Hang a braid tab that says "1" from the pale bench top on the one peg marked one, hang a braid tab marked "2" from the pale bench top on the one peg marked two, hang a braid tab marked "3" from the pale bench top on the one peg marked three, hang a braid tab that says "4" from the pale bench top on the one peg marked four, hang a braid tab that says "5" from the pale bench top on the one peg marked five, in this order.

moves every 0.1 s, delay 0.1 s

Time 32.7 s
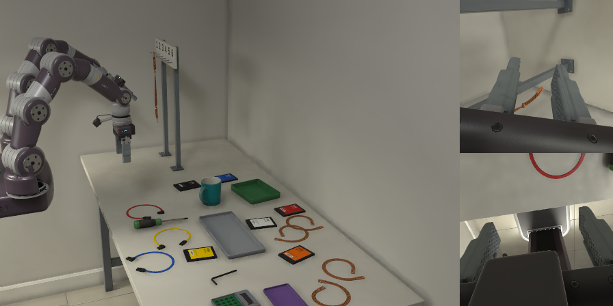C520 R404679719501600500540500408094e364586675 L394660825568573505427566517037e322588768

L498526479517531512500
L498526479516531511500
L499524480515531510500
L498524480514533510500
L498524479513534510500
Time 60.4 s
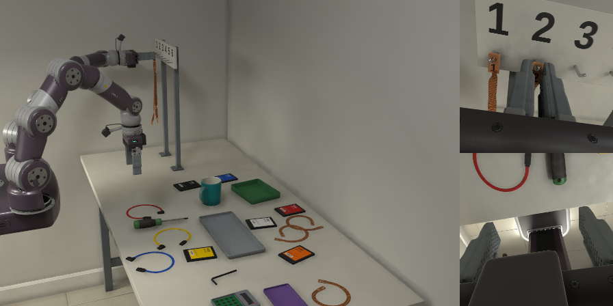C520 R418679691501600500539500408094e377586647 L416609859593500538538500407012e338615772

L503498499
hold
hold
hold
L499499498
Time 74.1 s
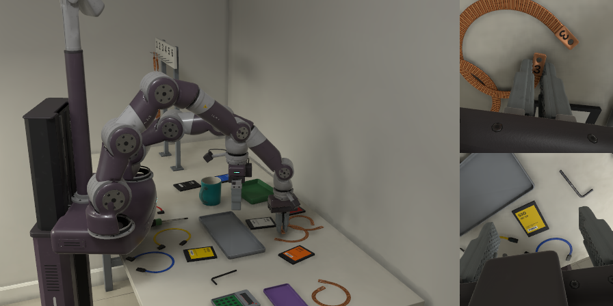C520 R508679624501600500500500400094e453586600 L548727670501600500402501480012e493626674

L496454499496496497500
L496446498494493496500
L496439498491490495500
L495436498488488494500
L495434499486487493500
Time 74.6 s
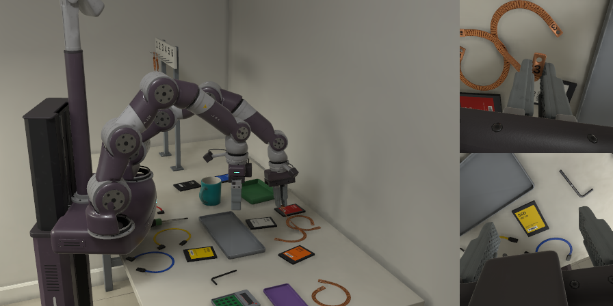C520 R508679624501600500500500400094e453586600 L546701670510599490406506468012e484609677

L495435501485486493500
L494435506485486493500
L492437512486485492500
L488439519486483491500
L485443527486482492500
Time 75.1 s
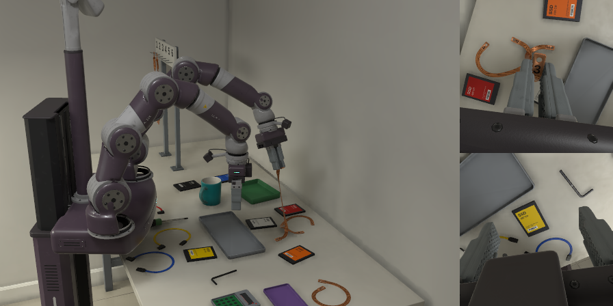C520 R508679624501600500500500400094e453586600 L543665674533589469421508439012e460587684

L483449535486480492500
L482455541486479492500
L480461547486477492500
L479468551486476493500
L478473554487476493500
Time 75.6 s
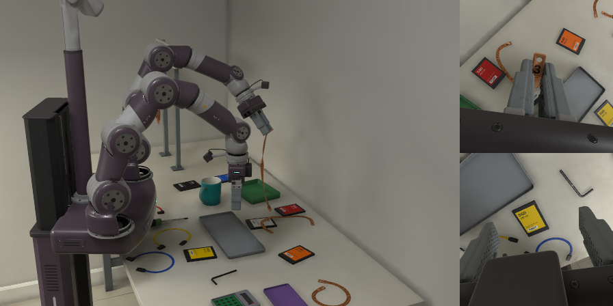C520 R508679625501600500500500400094e454586600 L534644694556575465448499414012e443579688

L477475556487475492500
L477476557488475491500
L477477557489476490500
L478478556491477490500
L479478553494479491500
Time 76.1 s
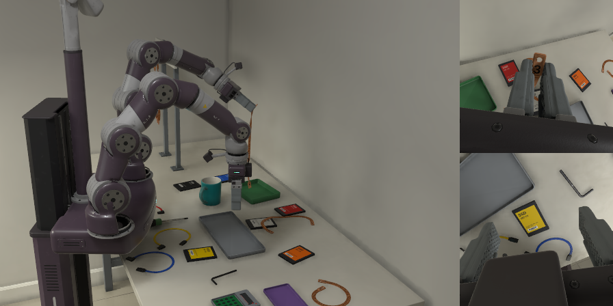C520 R508679625501600500500500400094e454586600 L523631724580557480488482402012e430577689

L481481546497484493500
L484485537500488495500
L488490525501492497500
L492493516501495498500
L496495507501497499500
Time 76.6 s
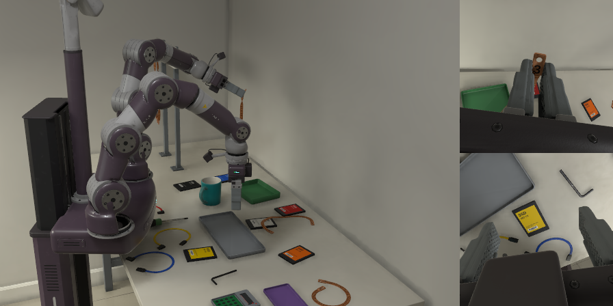C520 R508679625501600500500500400094e454586600 L514624744588548497508479403012e427577690

L498497502
hold
hold
hold
hold
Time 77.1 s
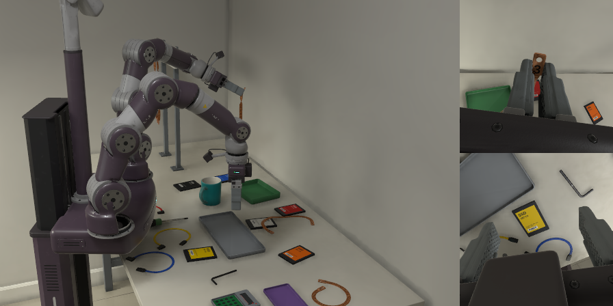C520 R508679625501600500500500400094e454586600 L514623746588548499510479403012e426576690

hold
hold
B496503503
B488508511
B479514519
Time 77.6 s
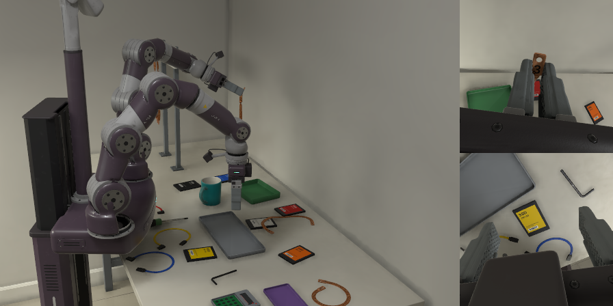C520 R507679626500600500500500400094e453586601 L513623746588548500511480403012e426576691

B470521527
B461526535
B453530542
B449533546
B446535548
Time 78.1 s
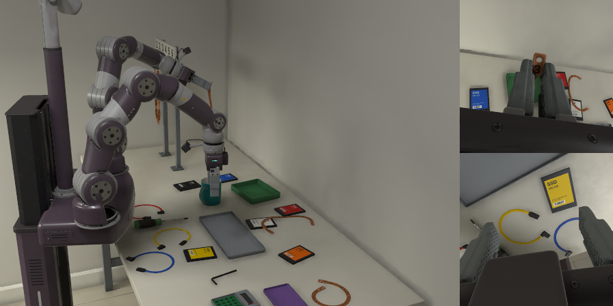C520 R483679655501600500515500401094e433586623 L472623775587548512525479405012e393576708

B444536550
B444536550
B447534547
B452532543
B458528538
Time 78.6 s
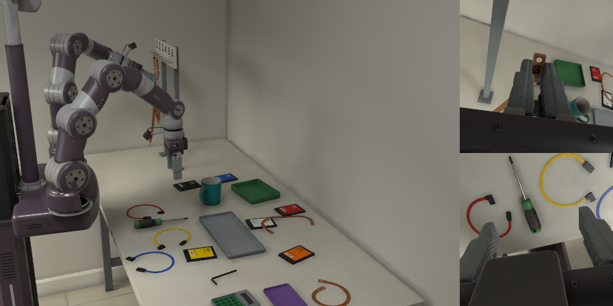C520 R448678686501600500532500405094e405586645 L415623802584548527541479411012e351576722

B465523532
B474517524
B483511515
B493505507
hold
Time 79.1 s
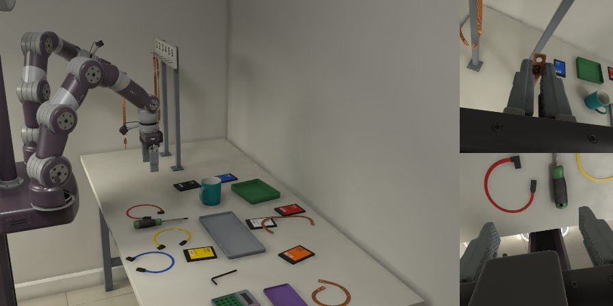C520 R431678697501600500539500408094e392586653 L389623810581548534547479414012e332576725

hold
hold
hold
hold
hold
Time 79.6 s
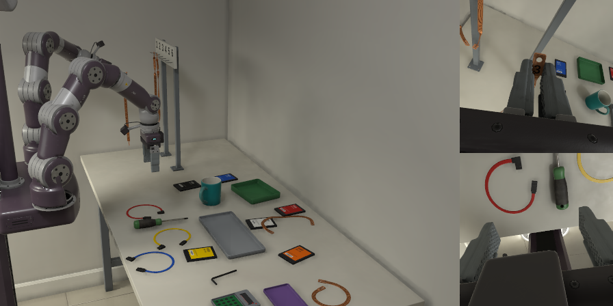C520 R432679697501600500539500408094e392586654 L390623811581548534548479415012e332576726

hold
hold
hold
hold
hold
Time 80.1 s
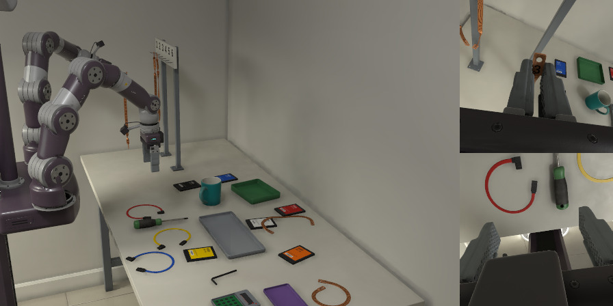C520 R432679697501600500539500408094e392586654 L391623811581548534548479415012e332576726

hold
hold
hold
hold
hold
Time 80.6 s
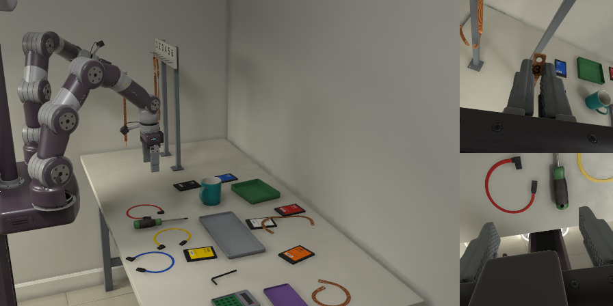C520 R432679697501600500539500408094e392586654 L391623811581548534548479415012e332576726

hold
hold
hold
L501496503501500500500
L502493509502500500500
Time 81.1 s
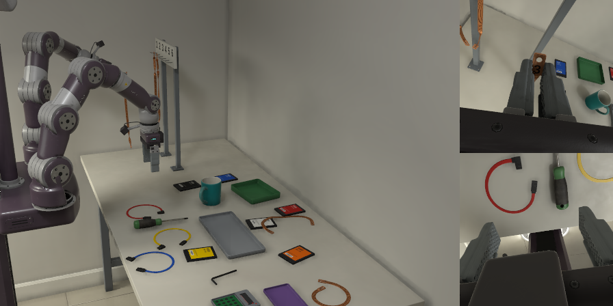C520 R432679697501600500539500408094e392586654 L391623811581548534548480414012e332577726

L504489517504501499500
L507485525506501498500
L510480535508501498500
L514476541510502498500
L521476543512503497500
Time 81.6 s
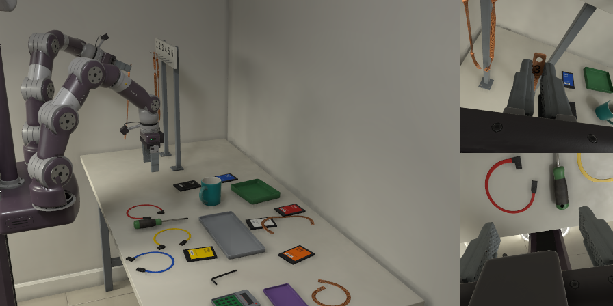C520 R432679697501600500539500408094e392586654 L395616825582544536545487412012e333578735

L527480539512504496500
L529486529509504497500
L527490519507504497500
L520494510
L513496505
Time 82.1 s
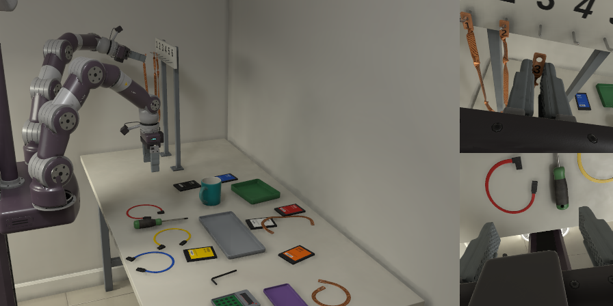C520 R433679697501600500539500408094e392586653 L409609842587535535538500407012e340587754

L506497501
hold
hold
hold
hold
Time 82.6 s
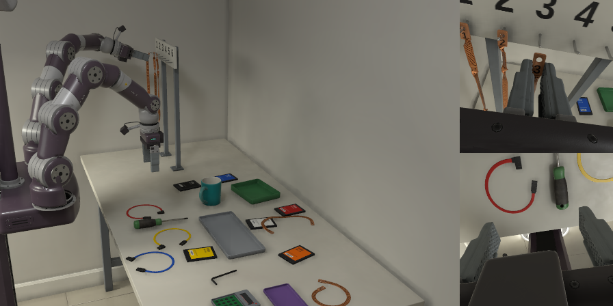C520 R432679697501600500539500408094e392586653 L411609843587534536538500407012e341588756

hold
hold
hold
hold
hold
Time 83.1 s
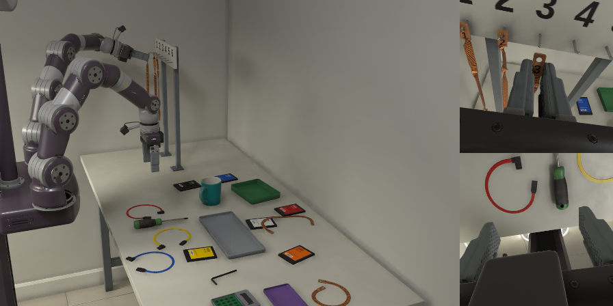C520 R432679697501600500539500408094e392586653 L411609843587534536538500407012e341588756

hold
hold
hold
hold
hold
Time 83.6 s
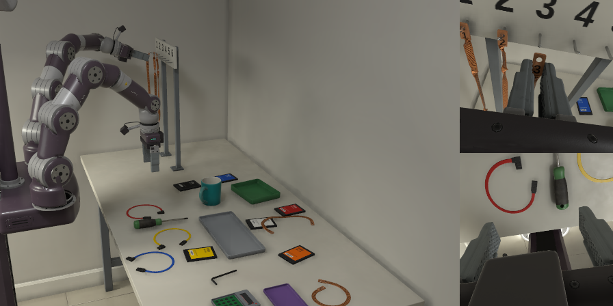C520 R432679697501600500539500408094e392586653 L411609843587534536538500407012e341588756

hold
hold
hold
hold
hold
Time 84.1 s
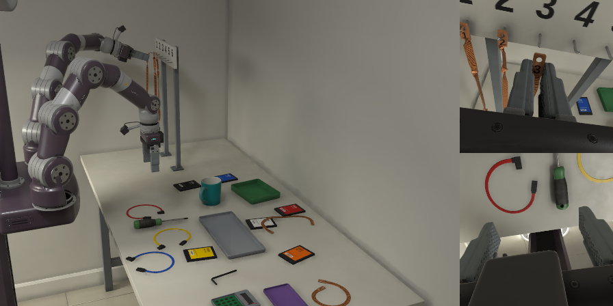C520 R432679697501600500539500408094e392586653 L411609843587534536538500407012e341588756

hold
hold
hold
hold
hold
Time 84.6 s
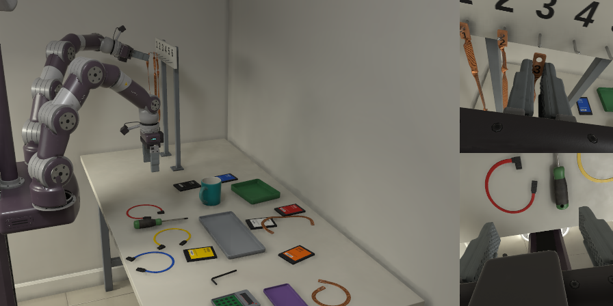C520 R432679697501600500539500408094e392586653 L411609843587534536538500407012e341588756

hold
hold
hold
hold
hold
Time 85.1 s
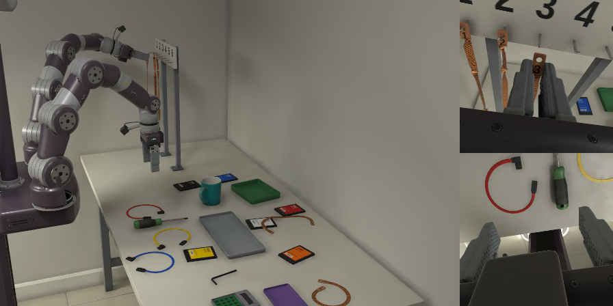C520 R432679697501600500539500408094e392586653 L411609843587534536538500407012e341588756

hold
hold
hold
hold
hold
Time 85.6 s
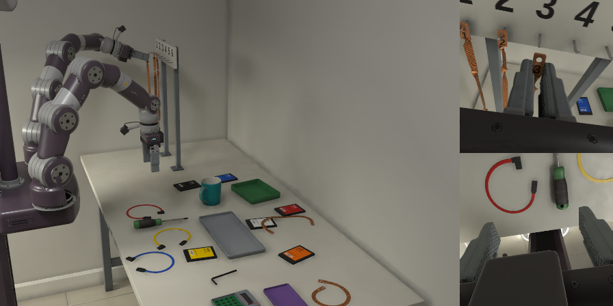C520 R432679697501600500539500408094e392586653 L411609843587534536538500407012e341588756

hold
hold
hold
hold
hold
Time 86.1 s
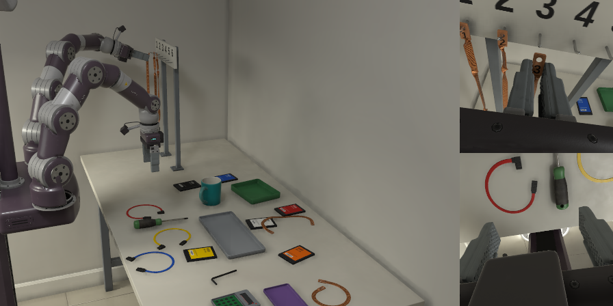C520 R432679697501600500539500408094e392586653 L411609843587534536538500407012e341588756

hold
hold
hold
hold
hold
